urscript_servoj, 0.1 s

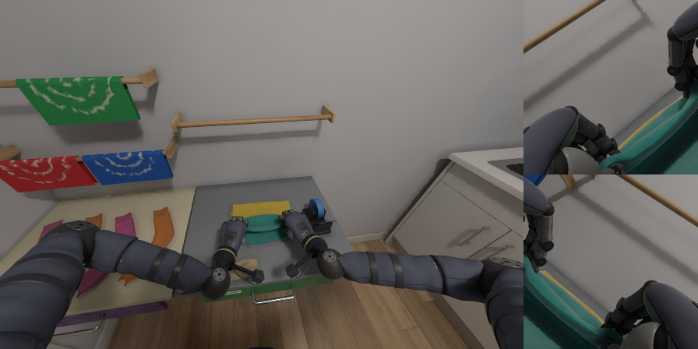R joints 53 49 -97 116 -37 -48 104, 523 -79 854, 58 29 -76, 69 33 64, 1, tips 17 41 122, 20 59 125, 4 56 125, -12 58 121, -28 54 109. L joints 67 34 -117 119 -28 -84 112, 503 64 854, 64 -11 -76, -75 12 -65, 0, tips 18 -42 123, 21 -58 126, 4 -55 125, -12 -58 121, -27 -53 109. Torso joints 684. Base. Head 0 39. Camera 136 0 1407, 78 0 -63, 0 -100 0
servoj([0.9337, 0.8491, -1.6893, 2.0262, -0.6503, -0.8335, 1.8070]) # right
rq_move(252) # right
set_thumb([0.017, 0.041, 0.122]) # right
set_index([0.020, 0.059, 0.125]) # right
set_middle([0.004, 0.056, 0.125]) # right
set_ring([-0.012, 0.058, 0.121]) # right
set_little([-0.028, 0.054, 0.109]) # right
servoj([1.1663, 0.5915, -2.0482, 2.0795, -0.4906, -1.4686, 1.9573]) # left
rq_move(255) # left
set_thumb([0.018, -0.042, 0.123]) # left
set_index([0.021, -0.058, 0.126]) # left
set_middle([0.004, -0.055, 0.125]) # left
set_ring([-0.012, -0.058, 0.121]) # left
set_little([-0.027, -0.053, 0.109]) # left
set_torso([0.684])
set_base([0.000, 0.000, 0.0000])
set_head([-0.0008, 0.6808])

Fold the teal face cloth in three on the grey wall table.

servoj([0.9185, 0.8468, -1.7105, 2.0296, -0.7015, -0.8721, 1.8526]) # right
rq_move(255) # right
set_thumb([0.017, 0.057, 0.116]) # right
set_index([0.020, 0.048, 0.121]) # right
set_middle([0.004, 0.050, 0.122]) # right
set_ring([-0.012, 0.059, 0.121]) # right
servoj([1.1447, 0.5843, -2.0517, 2.0848, -0.5075, -1.4963, 1.9643]) # left
set_thumb([0.017, -0.058, 0.116]) # left
set_index([0.020, -0.046, 0.121]) # left
set_middle([0.004, -0.051, 0.122]) # left
set_torso([0.683])
set_base([0.000, 0.000, -0.0001])
